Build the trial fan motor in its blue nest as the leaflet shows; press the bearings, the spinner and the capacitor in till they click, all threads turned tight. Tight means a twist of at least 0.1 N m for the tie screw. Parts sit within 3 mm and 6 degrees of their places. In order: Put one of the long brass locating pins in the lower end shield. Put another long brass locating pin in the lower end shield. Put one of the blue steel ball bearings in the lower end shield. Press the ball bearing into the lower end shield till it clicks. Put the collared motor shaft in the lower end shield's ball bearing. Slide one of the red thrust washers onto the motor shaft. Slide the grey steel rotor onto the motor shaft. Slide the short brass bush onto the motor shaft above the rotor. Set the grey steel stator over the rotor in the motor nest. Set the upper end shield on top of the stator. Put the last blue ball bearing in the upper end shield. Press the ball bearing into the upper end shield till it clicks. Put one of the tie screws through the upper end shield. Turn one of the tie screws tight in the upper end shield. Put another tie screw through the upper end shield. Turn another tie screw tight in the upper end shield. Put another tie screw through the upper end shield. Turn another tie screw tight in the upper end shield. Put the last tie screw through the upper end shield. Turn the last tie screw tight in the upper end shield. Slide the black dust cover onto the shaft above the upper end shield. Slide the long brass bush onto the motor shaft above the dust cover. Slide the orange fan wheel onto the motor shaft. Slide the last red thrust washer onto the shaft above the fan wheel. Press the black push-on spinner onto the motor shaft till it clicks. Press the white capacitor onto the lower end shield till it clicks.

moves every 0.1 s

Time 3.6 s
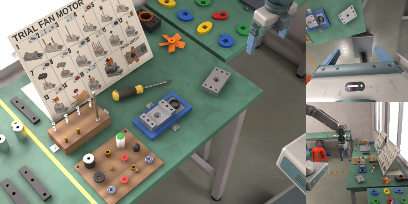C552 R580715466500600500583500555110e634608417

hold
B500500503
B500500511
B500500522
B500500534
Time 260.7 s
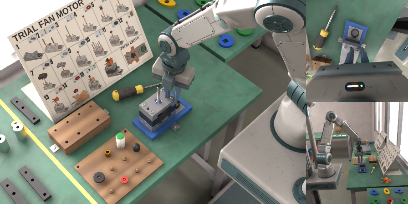C552 R515755451499600500594501467019e563633411

R501499500500442500500
R500499500500442500500
R500500500500442500500e504497513
R500500501500443500500
R500500500500443500500
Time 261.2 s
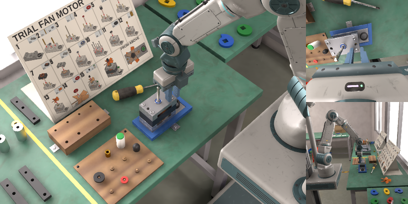C552 R515755451500600500573500569019e566631420

R500499500500442501500
R500500500500442500500
R500500500500442500500
R500500500500442500500e503499508
R501500500500442501500
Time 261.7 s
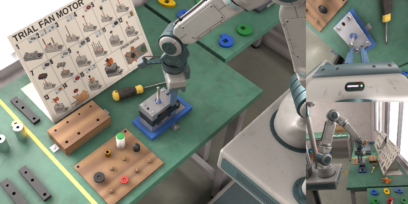C552 R515755451500600500472500596019e568630427

R500500500500442500500
R500500501500443500500
R500500500500443501500
R501500500500442501500
R500499500500450500481
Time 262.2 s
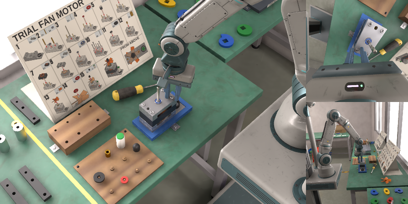C552 R515755451499600500402500520019e570629433

R499500500500491500500
R500500500500534500500e498500491
R500500500500554500500
R500500500500558500500
R499500500500559500500
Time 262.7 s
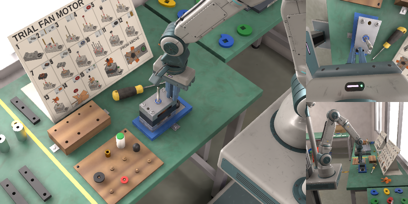C552 R515755451500600500416500554009e569630430

R499500500500559499500
R499500500500558499500
R499500500500558500500e496501487
R499500501500558500500
R499500501500558500500
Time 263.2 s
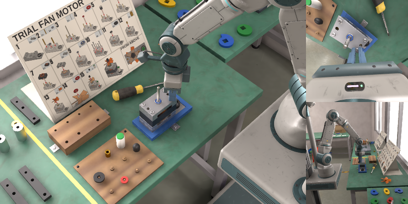C552 R515755451500600500521500598009e567630424

R499500501500558500500
R499500501500558500500
R499500501500558500500e494504484
R499500501500558500500
R499500501501558500500
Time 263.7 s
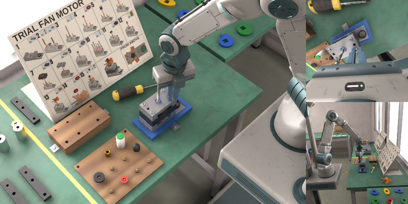C552 R515755451500600499597501526009e565632417

R500500501501558499500
R500500501500558499500e492507480
R500501501500558500500
R500501501500558500500
R500501501500558499500
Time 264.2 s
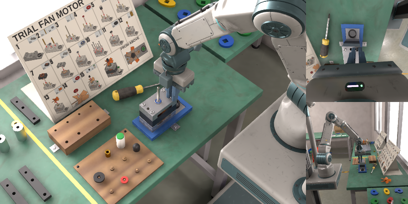C552 R515755451499600499567500426009e561635407

R500501501500558499500e488514473
R500501501501556499500
R500500500500480500500
hold
hold
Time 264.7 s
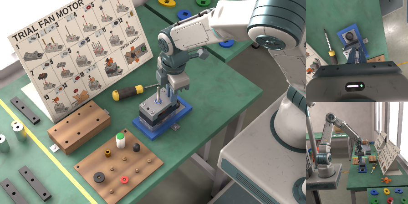C552 R515755451500600499544499410009e559637403

hold
hold
R501500501501515500500
R501501502501531500500
R501501502501537500500
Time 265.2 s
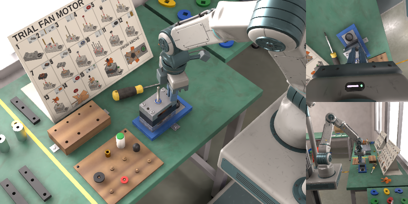C552 R515755451499600499525499403009e558638401

R500501501501536500500
R500501501501534499500
R500501501500531500500
R500501501500528500500
R500501501500526500500
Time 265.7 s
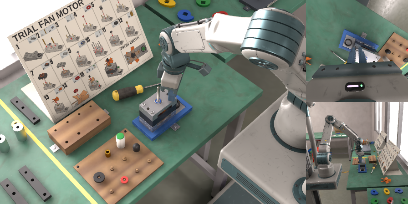C552 R515755451499600499466499406009e555643393

R500501501501524499500
R500501502501520500510
R500501502500512500500
R500501501
hold
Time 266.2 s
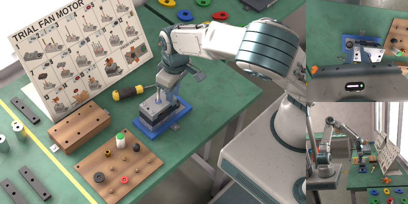C552 R515755452499600500441499419019e553646390

hold
hold
R500491499
R498482494500498500500
R492481480500491500500
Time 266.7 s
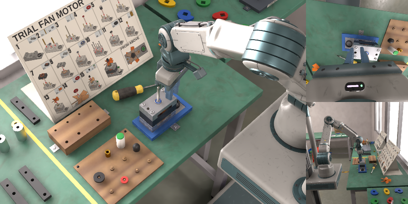C552 R514750449499600500443499418019e556644389

R486485465500483500500
R482489456500478500500
R480492452500476500526
R477495452500476500500e511503484
R475497452500476500500
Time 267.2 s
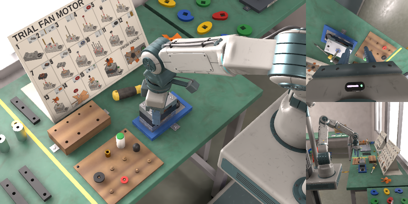C552 R503745425500600500482500402045e565643381

R472499453500475500500
R470500456500475500500
R467502458500476500500
R465504460499476500500
R462508463499475500500
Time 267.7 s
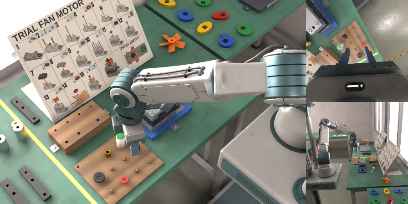C552 R485746402500600501529501404045e561649376

R461512467499475500500
R462521475499477501500
R464531485499479501500e468530498
R471539498499483501500e468531500
R478542508500488501500
